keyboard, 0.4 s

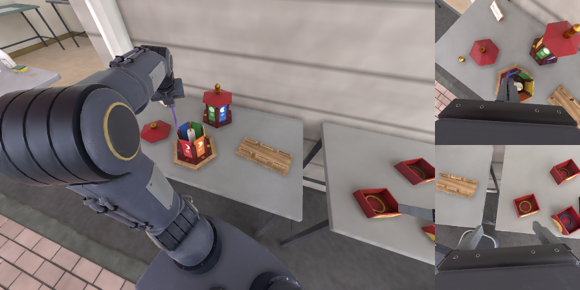R 514 395 110, 8 86 50, 99 0 -16, 110. L -179 378 512, -10 90 43, 97 0 23, 2. Camera 674, 0 78 63, 100 0 0

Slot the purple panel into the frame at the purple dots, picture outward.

L> a6 f21 w1 e2 x2
